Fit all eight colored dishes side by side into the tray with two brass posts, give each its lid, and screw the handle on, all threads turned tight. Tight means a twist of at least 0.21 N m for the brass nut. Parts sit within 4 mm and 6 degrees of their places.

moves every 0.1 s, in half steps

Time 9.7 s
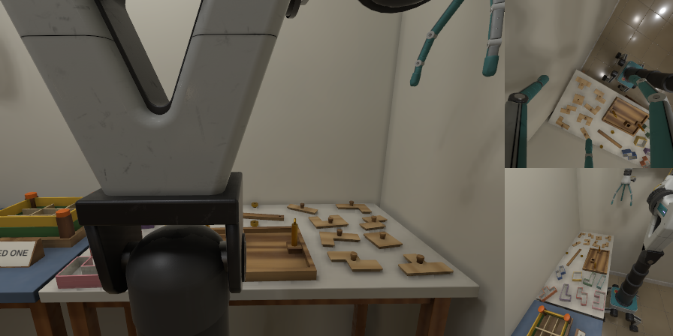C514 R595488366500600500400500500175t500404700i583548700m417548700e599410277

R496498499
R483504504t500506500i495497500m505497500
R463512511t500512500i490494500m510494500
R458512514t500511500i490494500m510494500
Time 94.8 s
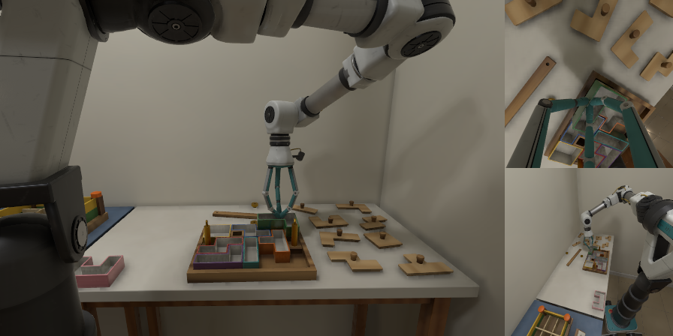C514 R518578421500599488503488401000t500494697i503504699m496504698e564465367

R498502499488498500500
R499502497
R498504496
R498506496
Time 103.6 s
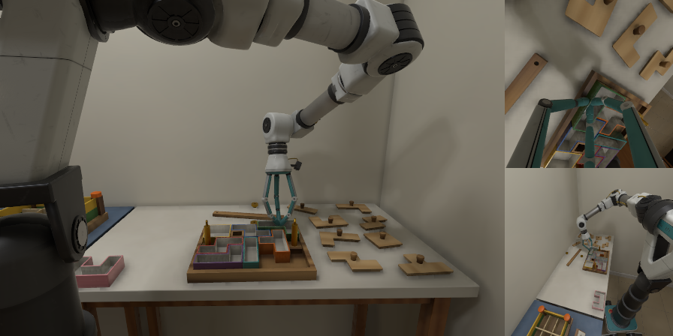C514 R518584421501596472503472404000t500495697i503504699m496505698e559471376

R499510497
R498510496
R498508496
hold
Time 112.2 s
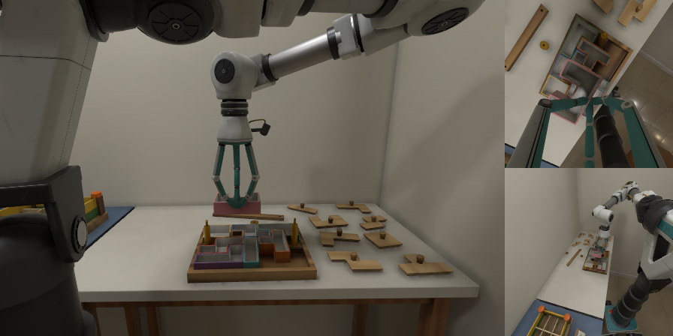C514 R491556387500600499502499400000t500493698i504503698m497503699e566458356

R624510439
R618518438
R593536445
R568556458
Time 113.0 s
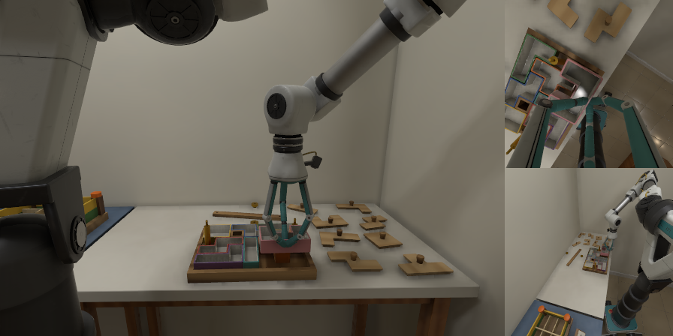C514 R516574374500600500501500400000t500493698i504503698m497503699e566442329

R498524499
hold
hold
hold
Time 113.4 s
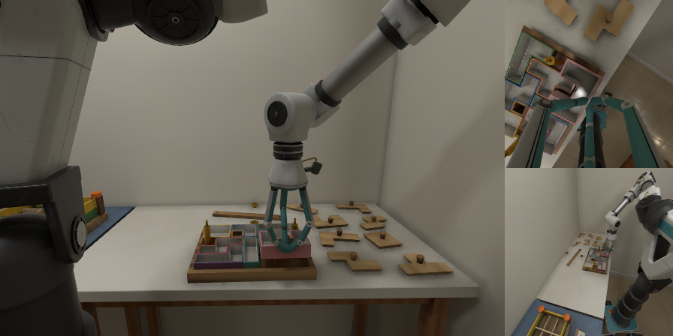C514 R516576374500600500501500400000t500493698i504503698m497503699e567444331

hold
hold
hold
R497498501
hold
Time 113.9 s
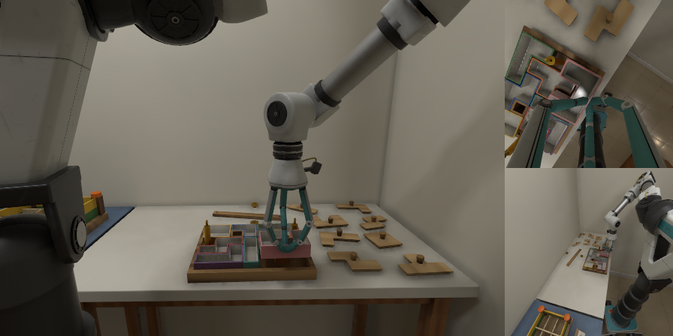C514 R516576374500600500501500400000t500493698i504503698m497503699e567444331

hold
hold
R496498500502500501500
R496500500504502500500
R496502500507502499500
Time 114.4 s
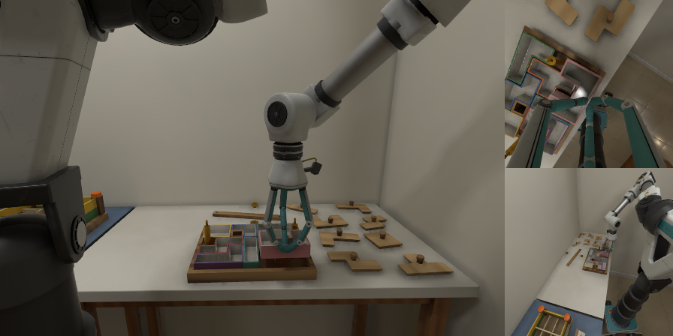C514 R516577374500600501501501400000t500493698i504503698m497503699e567444331

R497506498507502499500
R497508498
R497510498
R498510499
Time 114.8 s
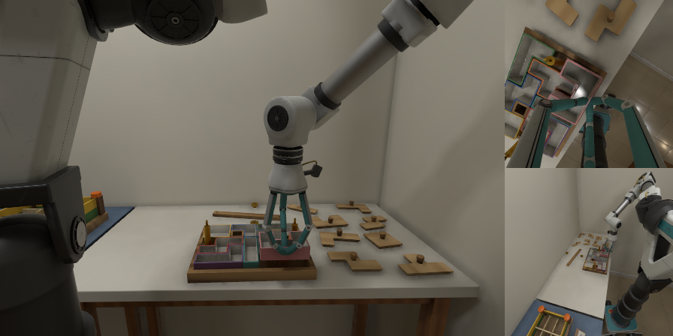C514 R516578374500600504500504400000t500493698i504503698m497503699e567445331

R498510499
R497510501
R496512500
R495512502
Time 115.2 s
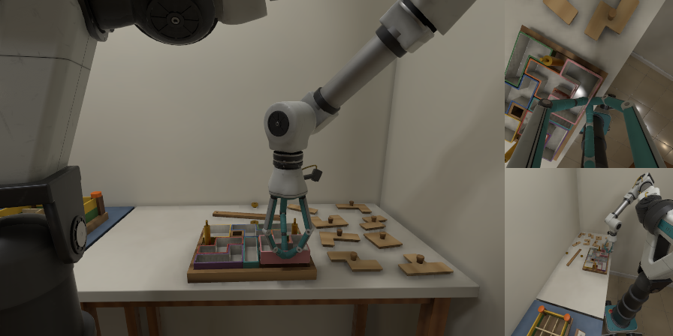C514 R516581374500600504500504400000t500493698i504503698m497503699e567446333

R497512501
R497510501
R497510498
R497510498
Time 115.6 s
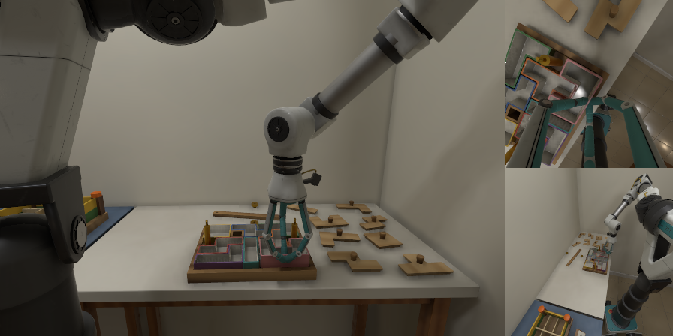C514 R516583375500600504500504400000t500493698i504503698m497503699e567448336

R497510498
R498512499
R497512498
R497512498
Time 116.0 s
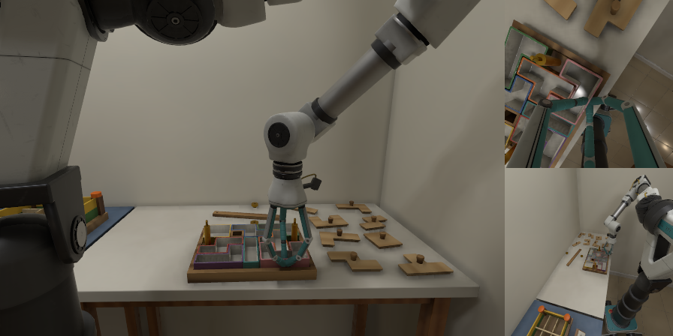C514 R516586375500600504500504400000t500493698i504503698m497503699e568450338

R497508498
hold
R498496499
hold
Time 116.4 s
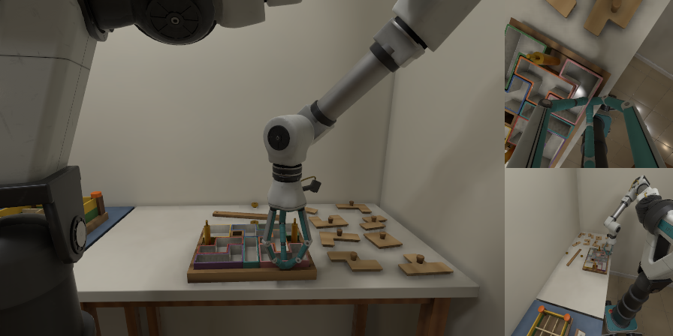C514 R515587374500600504500504400000t500493698i504503698m497503698e568450338

hold
hold
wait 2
R497498498500500500500t500520492i475485487m525484486
Rt500506498i492495497m508495497
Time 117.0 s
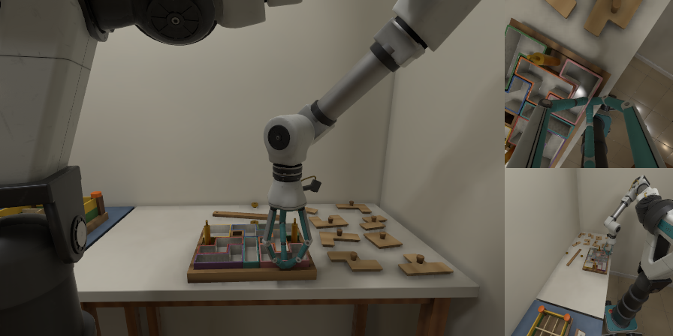C514 R516587375500600504500504400000t500493698i504503698m497503698e568450338

Rt500499500i501500500m499500500
Rt500499500i501501500m499501500
R498500499t500499500i501501500m499501500
Rt500499499i501501499m499501499
Rt500494500i506503500m493503500
Rt500488501i511505501m488506501
